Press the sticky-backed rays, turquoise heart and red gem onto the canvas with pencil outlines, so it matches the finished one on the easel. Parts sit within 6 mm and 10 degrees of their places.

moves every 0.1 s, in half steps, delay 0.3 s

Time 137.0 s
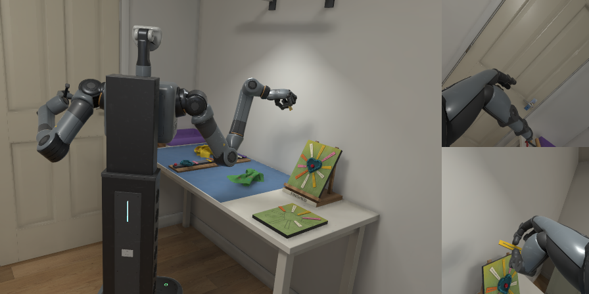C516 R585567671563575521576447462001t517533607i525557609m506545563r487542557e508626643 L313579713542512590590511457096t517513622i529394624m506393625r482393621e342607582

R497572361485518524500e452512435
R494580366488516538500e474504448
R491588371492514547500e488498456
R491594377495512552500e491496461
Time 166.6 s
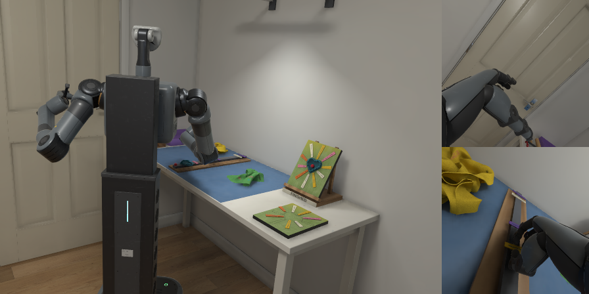C516 R490668763500600500593500536003t517532607i525557609m506544574r487540566e488627667 L313579713542512590590511457096t517513622i529394623m506393625r482393621e342607582

Rt501500500i500498499
Rt501502499i500495498m500500498r500501499
R502504500m500500497r500500497
Rt500503499i499494498
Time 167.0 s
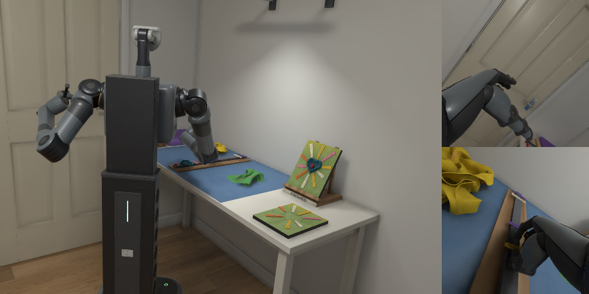C516 R490668763500600500593500536000t517534607i525558609m506544574r487540566e488627666 L313579713542512590590511457096t517513622i529394623m506393625r482393621e342607582

Ri499494497m500500497r500500497
Rt501505498m500500497r500500497
hold
R500502498t501506498i500493497m500500497r500500497
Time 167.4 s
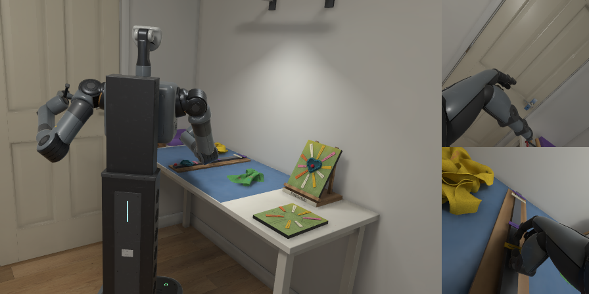C516 R490668763500600500593500536001t517533607i525557609m506544571r487540563e488627667 L313579713542512590590511457096t517513622i529394623m506393625r482393621e342607582

R500494498
R500484498m500500497r500501497
R500472500
R502460500m500500497r500501498
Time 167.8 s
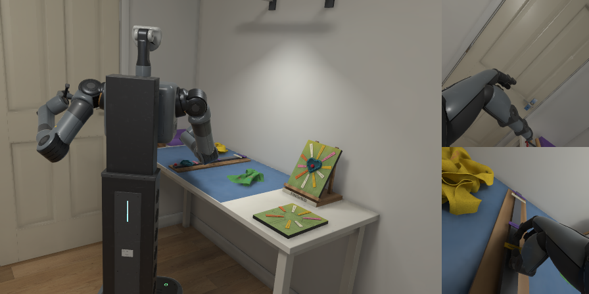C516 R490667763500600500593500536000t517533607i525557610m506544568r487540560e488627666 L313579713542512590590511457096t517513622i529394623m506393625r482393621e342607582

R507438496
R515414493e518492508
R529386485502498500500m500501499r500501499e530488506
R548370475506498499500e537488502
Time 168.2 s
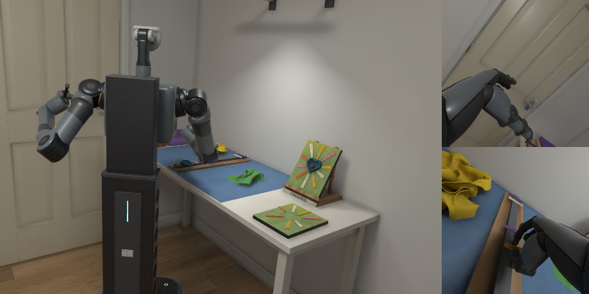C516 R491658762500600500593500536000t517533608i525556610m506544565r487541557e489627667 L313579713542512590590511457096t517513622i529394623m506393625r482393621e342607582

R561370464512498497500e542490488
R572376455519496494500e548492475
R583384448526496488500e553496455
R588396443531498485500e556498438
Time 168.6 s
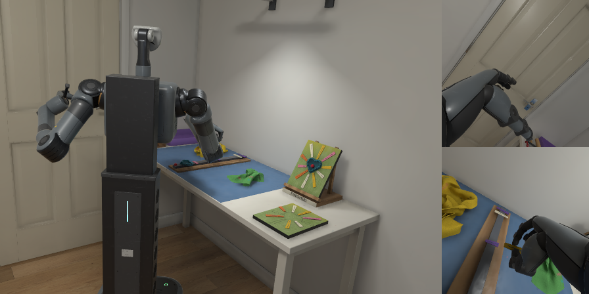C516 R500632758501600506593497537001t517533608i525556610m506545564r486542557e496624667 L313579713542512590590511457096t517513622i529394623m506393625r482393621e342607582

R593404438538498477500
R596412433540496470500
R597424429537498465500
R600432426532500462500
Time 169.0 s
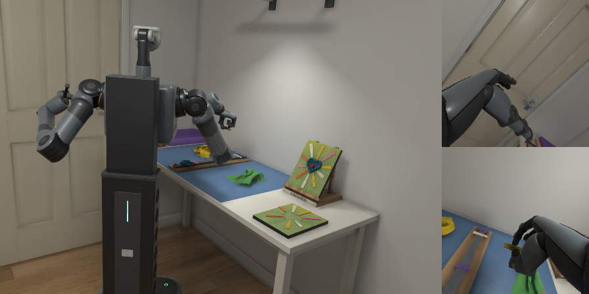C516 R520609746512595529590477536001t517533608i525556610m506545564r486542557e508623654 L313579713542512590590511457096t517513622i529394623m506393625r482393621e342607582

R604438423520500463500
R607442418507502466500e521472393
R610450414493504471500e518466406
R609458410486504476500e510466418
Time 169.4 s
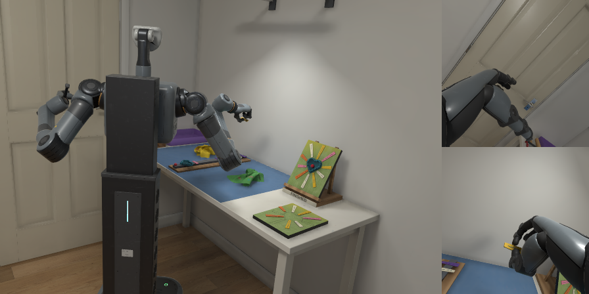C516 R542592731535580549580447529001t517533608i525556610m506545564r486542557e515621629 L313579713542512590590511457096t517513622i529394623m506393625r482393621e342607582

R607466402481506480500e502468418
R604476397480506482500e492468418
R598486390478504484500e481468414
R592496383476504485500e470468412
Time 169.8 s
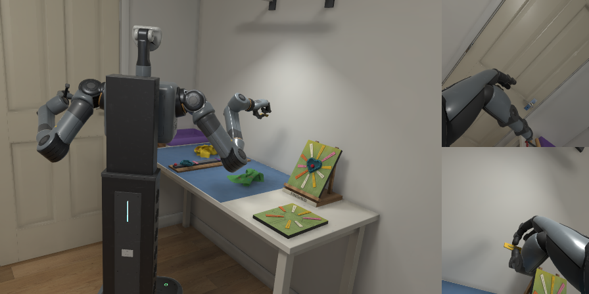C516 R566582711551575542569436532001t517533608i525556610m506545564r486542557e518614610 L313579713542512590590511457096t517513622i529394623m506393625r482393621e342607582

R585506376476506485500e458468413
R576516372477506487500e448464415
R565528369475504489500
R556536366474504494500e434478437
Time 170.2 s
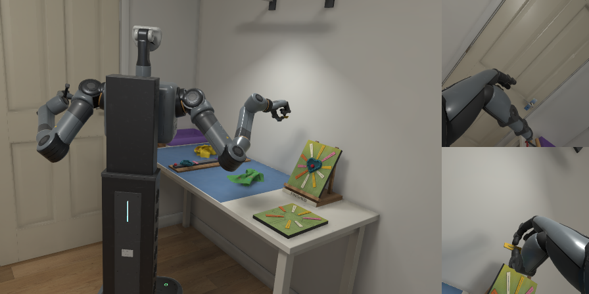C516 R586581686560575527563434542001t517533608i525556610m506545564r486542557e512606591 L313579713542512590590511457096t517513622i529394623m506393625r482393621e342607582

R545544365475504499500e433506468
R537552366476504510500e441524491
R530560370475502526500e465520500
R522566372476500540500e492516508
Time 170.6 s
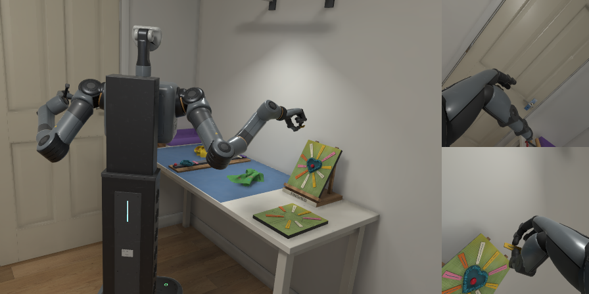C516 R598588656564576511561440552001t517533608i525556610m506545564r486542557e498602578 L313579713542512590590511457096t517513622i529394623m506393625r482393621e342607582

R515572376482498549500e505502503
R508578381489496552500e512492499
R503586385495496550500e510482492
R497594388498496546500e511496502
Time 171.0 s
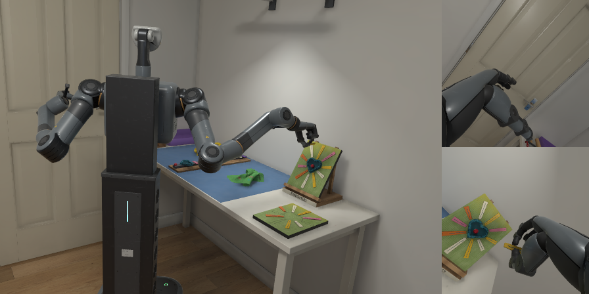C516 R602602628542591498573467560001t517533608i525556610m506545564r486542557e494605578 L313579713542512590590511457096t517513622i529394624m506393625r482393621e342607582

R492602393500496537500e504506507
R488612400503496530500e498506502
R486620411502498520500
R485624423503498512500
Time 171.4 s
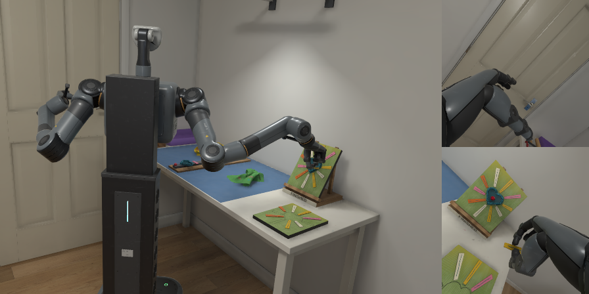C516 R601623604511599498577493563001t517533608i525556610m506545564r486542557e495604579 L313579713542512590590511457096t517513622i529394623m506393625r482393621e342607582

R485616444501498506500
R492602463
R496582480
R496562493498500500500
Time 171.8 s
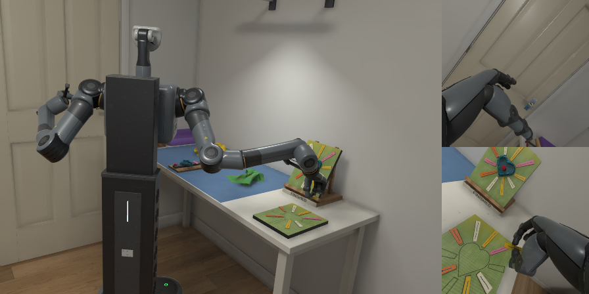C516 R598648587500600501576500565001t517533608i525556610m506545564r486542557e494607580 L313579713542512590590511457096t517513622i529394623m506393625r482393621e342607582

R497538497
R500520498
hold
hold
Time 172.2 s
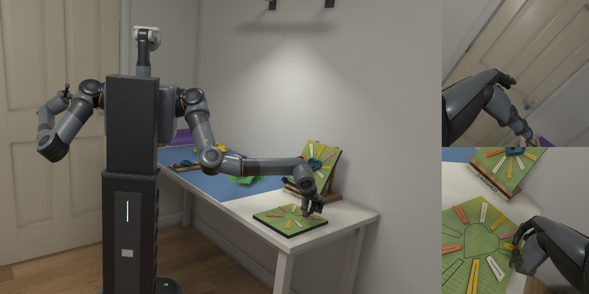C516 R597663584500600500576500565001t517533608i525556610m506545564r486542557e494609582 L313579713542512590590511457096t517513622i529394623m506393625r482393621e342607582

hold
hold
R500512500
R502524500
R502524500
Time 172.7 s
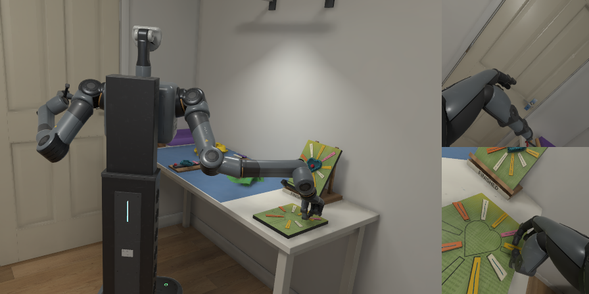C516 R597664584500600500576500565001t517533608i525556610m506545564r486542557e494610582 L313579713542512590590511457096t517513622i529394623m506393625r482393621e342607582

R500518500
R500512500
R500510500t501504498i500495497
R500508500t500502499i500498499
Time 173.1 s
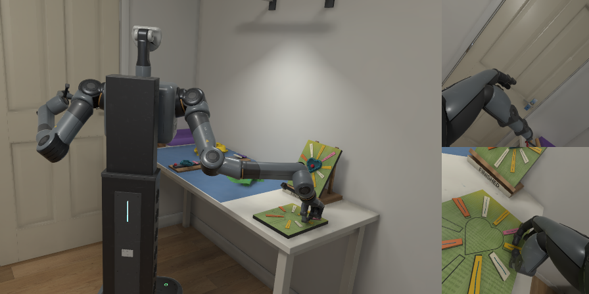C516 R597668584500600500576500565001t517533608i525556610m506545564r486542557e495611584 L313579713542512590590511457096t517513622i529394624m506393625r482393621e342607582

Rt500499500i500501500
Rt500499500i500502500
Rt500498500i500503500
Rt500497501i500504501
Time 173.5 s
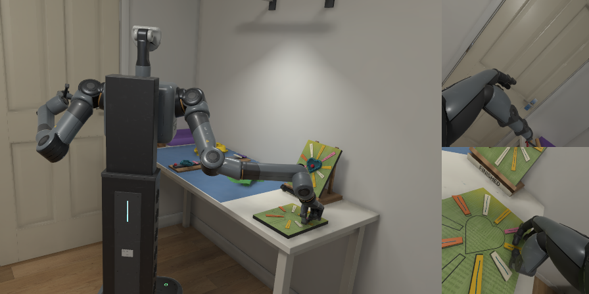C516 R597669584500600500576500565002t517533607i525556609m506545564r486542557e495611584 L312579713542512590590510457096t517513622i529394623m506393625r482393621e342607582

Rt500494501i501508501m500500502r500499502
Rt500493501i501509501m500499505r500499505
Ri501508501m500498507r500498506
Rt500495501i501506501m500499507r500498506
Rt500499501i500501501m500500507r500499506
Rt500502500i500497500m500501503r500500503
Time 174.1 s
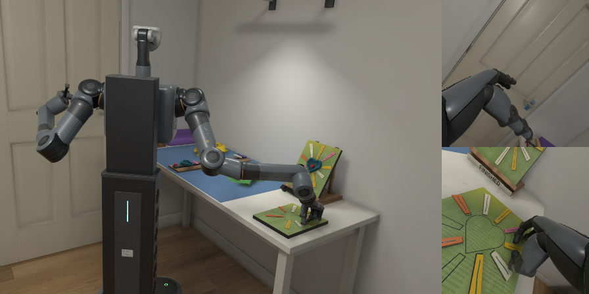C516 R597669584500600500576500565009t517528607i525563608m506544567r487541560e495611584 L313579713542512590590510457096t517513622i529394623m506393625r482393621e342607582

Rt500505499i499494499m500500498r500501499
Rt501506498i500494498r500500497
R500502500i500495499r500500497
R500490500t500504500m500500497r500500497
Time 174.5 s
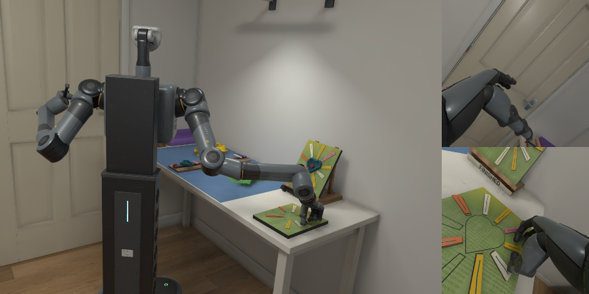C516 R597669584500600500576500565010t517528607i525563608m506544574r487540566e495611584 L312579713542512590590510457096t517513622i529394623m506393625r482393621e342607582

R500476500m500500497r500500497
R500480500t500503500i500498500m500500497r500500497
Rt500503499i500497499m500500497r500500497
Rt500500501i500501502m500500507r500500506
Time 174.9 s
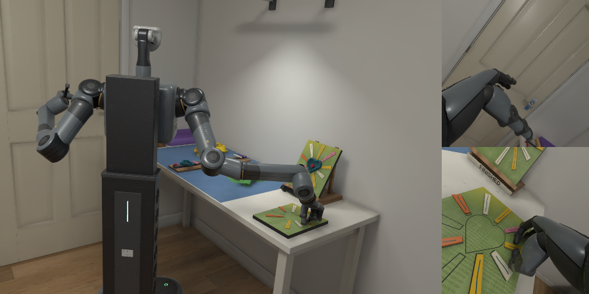C516 R597668584500600500576500565001t518533606i525557607m506544569r487540562e495610583 L313579713542512590590511457096t517513622i529394623m506393625r482393621e342607582

R500500500t500502502i500498502
Rt500503502i500498502r500500507
Ri500496501
Rt500504500i500495500
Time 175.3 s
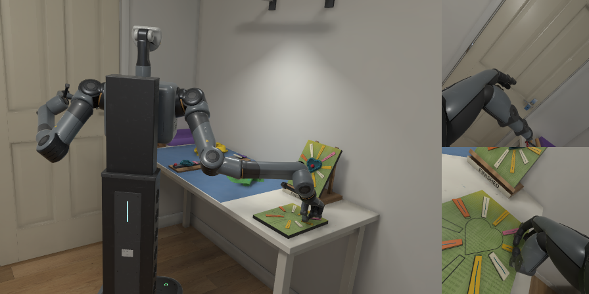C516 R597666584500600500576500565000t518535606i525556607m506543570r487540562e495610583 L313579713542512590590511457096t517513622i529394623m506393625r482393621e342607582

Rt500504500
R500508500t499501500i500499500
R498516498t500502499i500497499m500500499r500500499
R498522500i500497498m500500497r500500497
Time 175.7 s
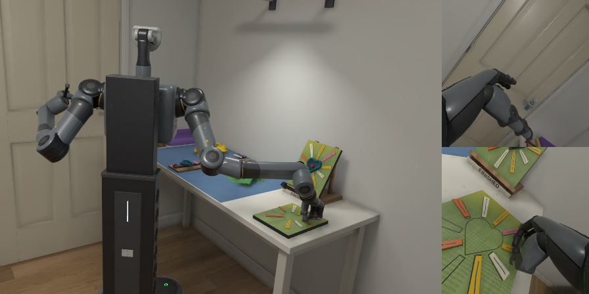C516 R597666584500600500576500565000t518539608i524552609m506543575r487540567e495610583 L313579713542512590590511457096t517513622i529394623m506393625r482393621e342607582

R500524500t501503498i500496497
R498522498t501505498i500495497m500500497r500500497
Rt501506498m500500497r500500497
R500520500i500495498m500500497r500500497
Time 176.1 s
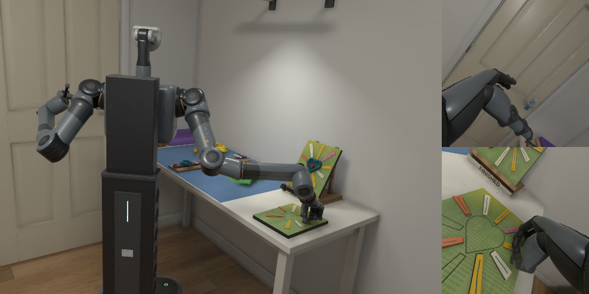C516 R597668584500600500576500565000t517540607i524551608m506544573r487540565e495611584 L312579713542512590590510457096t517513622i529394623m506393625r482393621e342607582

Rm500500497r500500497
R500518500m500500497r500500497
R500504500m500500497
R500488500t501505499r500500498
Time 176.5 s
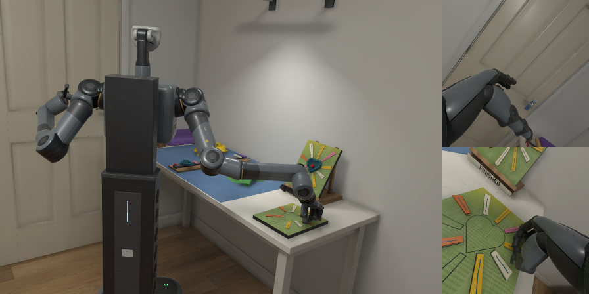C516 R597669584500600500576500565000t517540606i524550607m506544569r487540561e495611584 L312579713542512590590510457096t517513622i529394623m506393625r482393621e342607582

R500476500t501500500i500500499m500500501r500500501
R498462502t500492502i501509501m500500505r500500505
R498442511t500487502i501515501m500500506r500500507
R501420520t500487502i501514501m500501506
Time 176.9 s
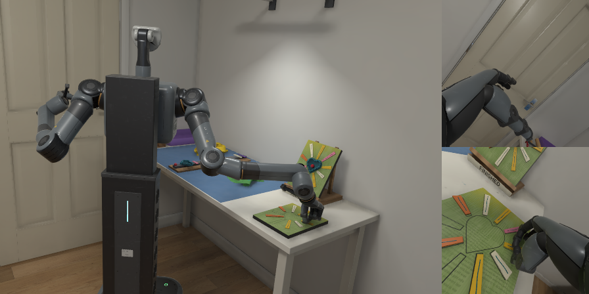C516 R597667584500600500576500565000t517541606i524550608m506544566r487540559e495610583 L313579713542512590590511457096t517513622i529394623m506393625r482393621e342608582

R501400539502502498500m500500504r500500504e492490490
R501390559t500497499
R499390578501500494500t500499499r500500501
R498394593498500490500
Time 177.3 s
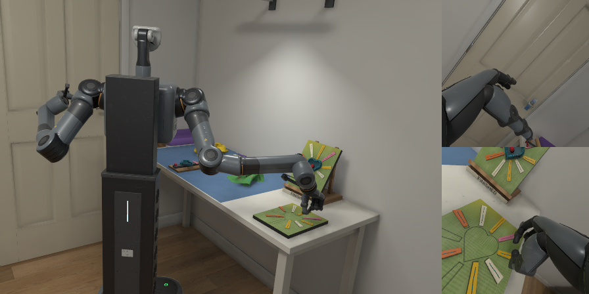C516 R597653587500600500576500564010t517528608i526564609m506544573r487540565e493608580 L313579713542512590590511457096t517513622i529394623m506393625r482393621e342607582

R496406601499502488500
R494414608501502485500
R493422614502500481500
R492428619503500479500
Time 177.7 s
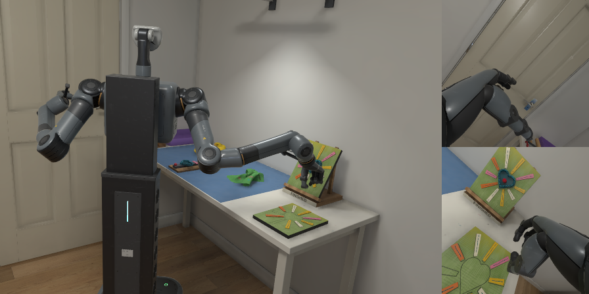C516 R597630604506600499577496564012t517527608i526566609m506543574r487540567e493607580 L313579713542512590590511457096t517513622i529394623m506393625r482393621e343607582

R489438622508500480500
R487442626509502484500
R488450628510502490500
R486456628511500495500
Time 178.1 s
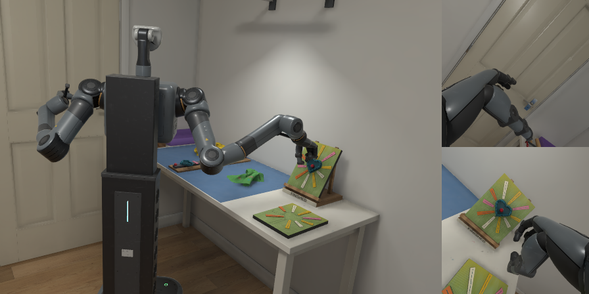C516 R595613629520598500576484563012t517527608i526566609m506543574r487540567e496610584 L313579713542512590590511457096t517513622i529394623m506393625r482393621e343607582

R484462631512500499500
R481468632511502502500
R477474632511502504500
R473480633511502504500
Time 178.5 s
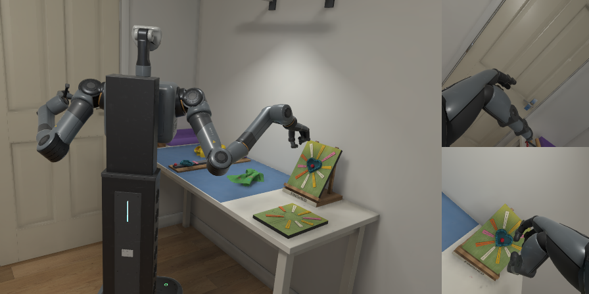C516 R593603657526596508575475560012t517527608i526566609m506543574r487540567e506612594 L313579713542512590590511457096t517513622i529394623m506393625r482393621e343607582

R472486631511502504500
R468492632511502504500
R466500631511502504500
R462504632512502506500
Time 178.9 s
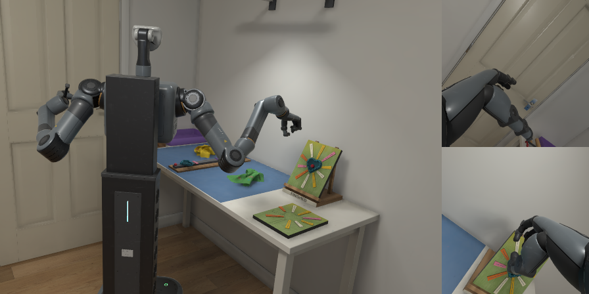C516 R588598686524596515577472557012t517527608i526566609m506543574r487540567e518613609 L313579713542512590590511457096t517513622i529394623m506393625r482393621e342607582

R457510629512502506500
R455518627512504506500e513500577
R452526624510504506500
R450530622508502506500
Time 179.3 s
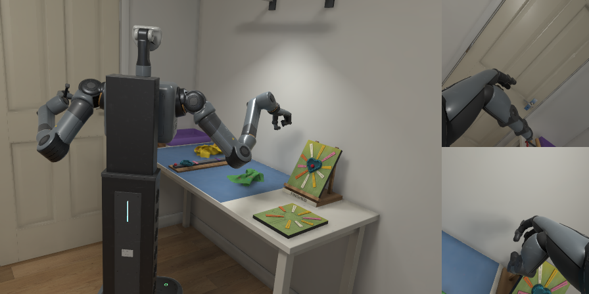C516 R580598715520595522580471553012t517527608i526566609m506543574r487540567e524613627 L313579713542512590590511457096t517513622i529394623m506393625r482393621e343607582

R447536621505502511500
R446544617502504516500
R444552613496504517500
R443558609492502518500
